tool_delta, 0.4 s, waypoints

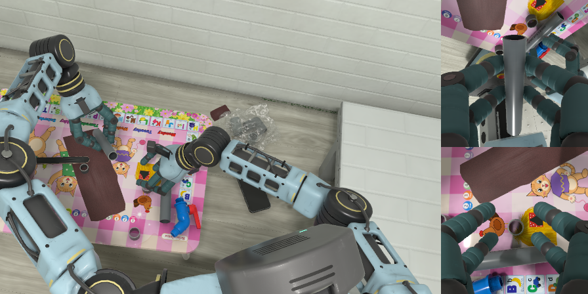R -54 1141 560, -61 79 6, 10 0 100, 37, tips 19 -27 131, 19 27 131, -19 27 131, -19 -27 131. L -161 1041 594, 40 83 -39, 83 -15 54, 14, tips 19 15 130, 19 -15 131, -19 -15 131, -19 15 131. Camera 1488, 9 87 49, 99 -10 0

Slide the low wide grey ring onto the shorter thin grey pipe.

R507502517492506509501t500499500i500501500m500501500r500499500 L495477481493492492486t500481491i500531482m500531482r500470483
